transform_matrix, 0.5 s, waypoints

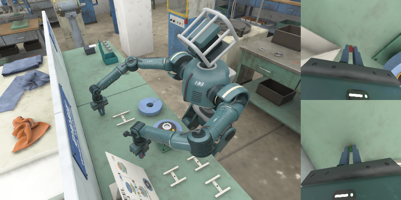R 588 -386 22, 0 -1 -100, -98 -19 0, 11. L 490 95 59, 1 0 -100, -94 -35 -1, 12. Base. Camera 659 649 912, -31 -71 -63, -89 45 -6
right matrix: 0.189 -0.982 0.000 0.588 -0.982 -0.189 -0.005 -0.386 0.005 0.001 -1.000 0.022; gripper: 0.011
left matrix: 0.353 -0.936 0.006 0.490 -0.936 -0.353 -0.002 0.095 0.004 -0.005 -1.000 0.059; gripper: 0.012
base: 0.000 0.000 0.000

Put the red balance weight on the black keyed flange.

right matrix: 0.189 -0.982 0.001 0.588 -0.982 -0.189 -0.006 -0.386 0.006 0.000 -1.000 0.022; gripper: 0.000
left matrix: 0.835 -0.550 0.004 0.413 -0.550 -0.835 0.002 0.064 0.002 -0.003 -1.000 0.124; gripper: 0.000
